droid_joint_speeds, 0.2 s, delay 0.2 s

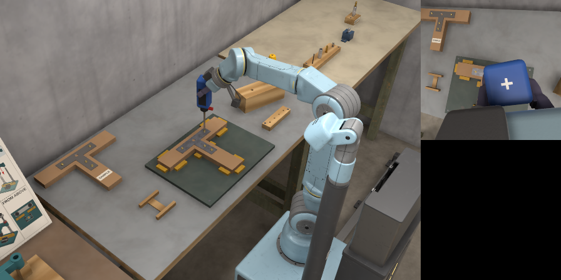R joints -24 -6 -30 104 7 52 -50, 505 -8 203, 63 22 -75, 34 -94 0, 42. Torso joints 312. Base. Camera -302 950 1107, 47 -58 -66, -77 -63 1

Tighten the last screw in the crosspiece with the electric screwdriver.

[0.00, 0.00, 0.00, 0.01, 0.01, -0.01, 0.00, 0.56, 0.000, 0.000, 0.000, 0.00]
